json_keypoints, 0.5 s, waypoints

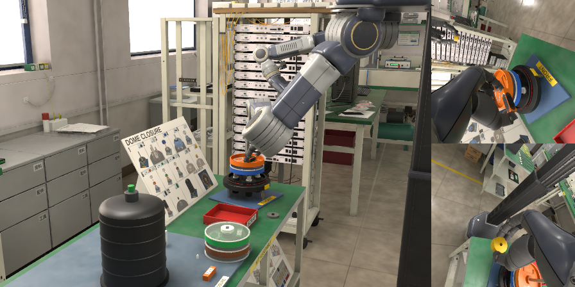R 410 -364 287, 0 0 -100, -95 32 0, 24, tips 15 25 124, 23 64 125, 6 64 126, -10 43 56, -22 42 51. L 427 -52 185, 50 -10 -86, 19 98 0, 28, tips 15 -17 124, 15 -76 125, 6 -44 65, -10 -41 58, -21 -40 52. Base. Camera -111 1341 611, 42 -87 -25, -90 -44 0
{"right": {"points": [409.8, -363.6, 407.5, 430.2, -370.6, 287.4, 388.9, -356.6, 287.5], "thumb": [14.7, 25.3, 124.4], "index": [23.4, 64.0, 125.3], "middle": [6.0, 63.9, 125.6], "ring": [-10.5, 43.1, 56.1], "little": [-21.9, 41.9, 50.9]}, "left": {"points": [367.3, -39.9, 288.9, 431.2, -28.0, 185.3, 422.2, -75.2, 185.4], "thumb": [15.1, -16.7, 124.4], "index": [14.8, -75.9, 125.4], "middle": [6.4, -43.7, 65.2], "ring": [-9.6, -41.0, 57.5], "little": [-21.3, -40.4, 52.2]}, "base": [0.0, 0.0, 0.000]}

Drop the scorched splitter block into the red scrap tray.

{"right": {"points": [409.9, -364.1, 407.3, 423.3, -368.7, 287.3, 396.0, -359.4, 287.4], "thumb": [16.1, 42.3, 120.3], "index": [21.9, 54.0, 122.3], "middle": [5.8, 57.0, 122.7], "ring": [-10.7, 43.4, 56.0], "little": [-21.4, 41.9, 50.8]}, "left": {"points": [372.1, 7.5, 246.9, 428.9, 33.1, 143.0, 433.7, -0.3, 142.9], "thumb": [16.9, -37.8, 120.3], "index": [17.0, -56.3, 121.5], "middle": [6.4, -45.1, 63.0], "ring": [-10.1, -42.2, 56.3], "little": [-21.6, -42.1, 50.5]}, "base": [0.0, -0.1, 0.000]}
